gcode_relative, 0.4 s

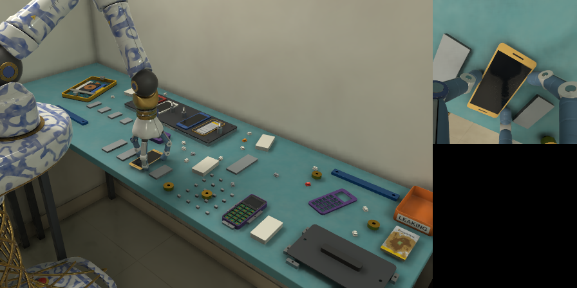R 352 -205 815, 0 1 -100, 5 -100 0, 68, tips 0 -43 147, 35 22 146, -35 22 146. Base. Camera -365 -1036 1516, 67 53 -51, 63 -77 2

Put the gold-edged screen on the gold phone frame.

G91 G1 X0.1 Y0.0 Z5.3 A0.0 B0.0 C0.0 S53.4
M100 (thumb) 0.0 -2.5 0.0
M100 (index) 1.8 2.3 0.7
M100 (middle) -1.0 1.8 0.6
